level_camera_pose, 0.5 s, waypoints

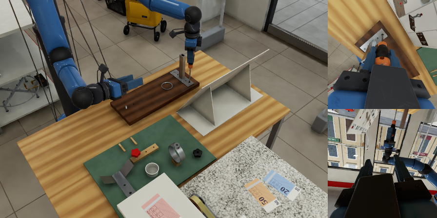R -119 770 900, 76 17 62, -64 35 69, 56. L 121 876 1184, 2 100 0, -20 1 -98, 33. Base. Camera 1073, -1 72 69, 100 1 0
R470693475576517562436535569056 L530719546502600500480501402033 B500500500

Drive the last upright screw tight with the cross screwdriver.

L530720546501600499403501477000
